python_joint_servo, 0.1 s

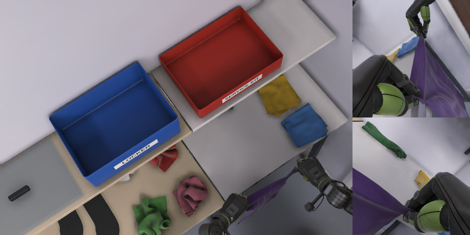R joints -15 21 -15 122 -14 -47 34, 430 -206 60, 41 -1 -91, 91 -2 41, 0, tips 14 43 124, 22 52 126, 4 47 124, -13 47 122, -28 49 110. L joints 31 39 -54 95 94 -40 -57, 432 44 60, 10 -39 -92, -22 89 -40, 0, tips 12 -42 124, 21 -48 125, 2 -49 126, -12 -47 122, -28 -49 109. Torso joints 470. Base. Camera 156 321 1932, 36 -13 -92, -55 -83 -10
right.servo_j([-0.254, 0.367, -0.256, 2.134, -0.251, -0.819, 0.599])
right.gripper.move(0.000)
right.move_thumb(0.014, 0.043, 0.124)
right.move_index(0.022, 0.052, 0.126)
right.move_middle(0.004, 0.047, 0.124)
right.move_ring(-0.013, 0.047, 0.122)
right.move_little(-0.028, 0.049, 0.110)
left.servo_j([0.533, 0.676, -0.937, 1.664, 1.641, -0.696, -0.997])
left.gripper.move(0.000)
left.move_thumb(0.012, -0.042, 0.124)
left.move_index(0.021, -0.048, 0.125)
left.move_middle(0.002, -0.049, 0.126)
left.move_ring(-0.012, -0.047, 0.122)
left.move_little(-0.028, -0.049, 0.109)
torso.move(0.470)
base.move(0.000, 0.000, 0.000)

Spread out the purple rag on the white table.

right.servo_j([-0.254, 0.368, -0.256, 2.134, -0.250, -0.819, 0.599])
right.move_thumb(0.018, 0.071, 0.110)
right.move_index(0.019, 0.033, 0.118)
right.move_middle(0.005, 0.042, 0.121)
right.move_little(-0.028, 0.050, 0.110)
left.servo_j([0.533, 0.677, -0.937, 1.665, 1.639, -0.696, -0.994])
left.move_thumb(0.018, -0.071, 0.111)
left.move_index(0.019, -0.033, 0.118)
left.move_middle(0.005, -0.039, 0.121)
left.move_little(-0.027, -0.049, 0.109)
